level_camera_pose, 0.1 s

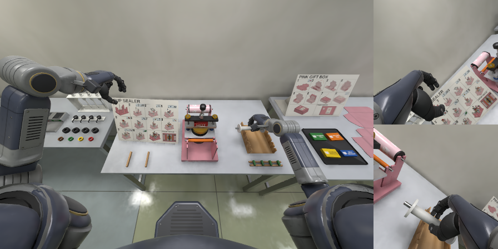R 385 593 440, 1 99 16, 1 -16 99, 17, tips 15 30 124, 24 62 125, 7 62 125, -10 42 56, -22 41 51. L -270 317 393, 7 97 25, -26 25 -93, 44, tips 15 -17 124, 24 -76 125, 6 -76 125, -10 -40 66, -21 -40 59. Base. Head 0 52. Camera 1509, 0 79 61, 100 0 0
R596648360501599516501484599017t500500500i500500500m500500500r500500500l500500500 L432579348507597525474525407044t500500500i500500500m500500500r500500500l500500500 B500500500 E500500

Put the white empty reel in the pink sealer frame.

R584644355501599513501487599002t503521493i498489496m500490496 E499499
